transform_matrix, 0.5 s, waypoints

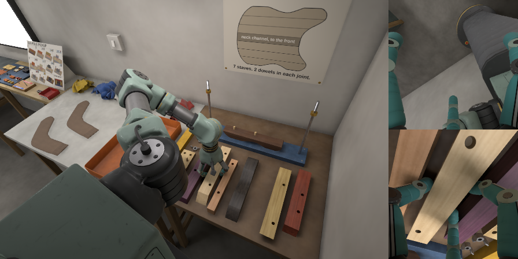R 152 -517 28, 0 0 -100, 99 16 0, 55, tips 0 -40 146, 26 17 146, -30 18 146. L 340 177 532, 0 0 -100, 0 -100 0, 142, tips 0 82 147, 71 -41 147, -71 -41 147. Base. Camera -165 -105 787, 49 -52 -70, -80 -59 -11
right matrix: -0.161 0.987 0.001 0.152 0.987 0.161 -0.004 -0.517 -0.004 0.000 -1.000 0.028; gripper: 0.055; thumb: 0.000 -0.040 0.146; index: 0.026 0.017 0.146; middle: -0.030 0.018 0.146
left matrix: 1.000 0.000 -0.002 0.340 0.000 -1.000 0.000 0.177 -0.002 0.000 -1.000 0.532; gripper: 0.142; thumb: 0.000 0.082 0.147; index: 0.071 -0.041 0.147; middle: -0.071 -0.041 0.147
base: 0.000 0.000 0.000

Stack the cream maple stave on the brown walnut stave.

right matrix: -0.183 0.983 0.000 0.150 0.983 0.183 -0.003 -0.523 -0.003 0.000 -1.000 0.067; gripper: 0.030; thumb: 0.000 -0.023 0.142; index: 0.013 0.004 0.141; middle: -0.019 0.007 0.142
left matrix: 1.000 0.000 -0.001 0.340 0.000 -1.000 0.000 0.176 -0.001 0.000 -1.000 0.532
